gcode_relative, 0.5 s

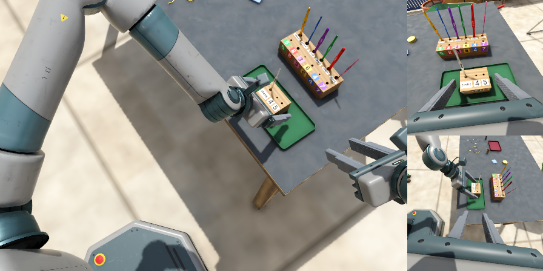R 697 13 231, 6 56 -83, 99 -11 0, 42. L 709 239 42, 65 3 -76, 6 -100 0, 116. Camera 400 -24 871, 11 31 -94, 86 -51 -7

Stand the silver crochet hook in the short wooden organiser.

T1 G91 G1 X-0.2 Y0.2 Z0.1
T2 G91 G1 X-43.1 Y-2.7 Z84.9 A0.1 B6.3 C-0.1 S115.9
